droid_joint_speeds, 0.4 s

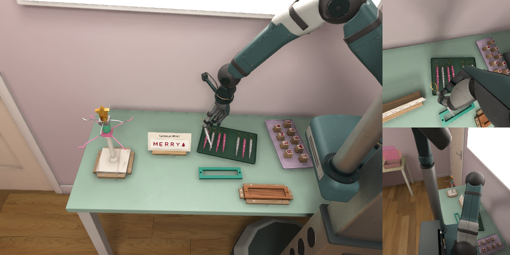R joints -68 46 103 29 122, 236 499 136, -35 52 -78, 49 -61 -62, 0, tips 15 36 124, 16 57 126, 7 43 70. Torso joints 740. Base. Camera -490 537 872, 69 2 -72, 9 -99 6

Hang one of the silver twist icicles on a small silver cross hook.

[-0.11, -0.10, 0.19, -0.65, -0.34, 1.00, 0.000, 0.000, 0.000, 0.000, 0.000, 0.000, 0.000, 0.000, 0.000, 0.000, 0.000, 0.000, 0.000]
